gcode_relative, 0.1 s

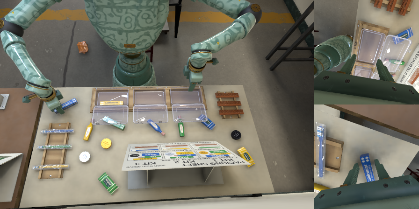R 447 -347 14, 0 0 -100, -86 -50 0, 46. L 392 285 131, 1 1 -100, 100 0 1, 60. Base. Camera 876 56 883, -44 8 -89, 6 100 6

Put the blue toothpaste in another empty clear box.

G4 P0
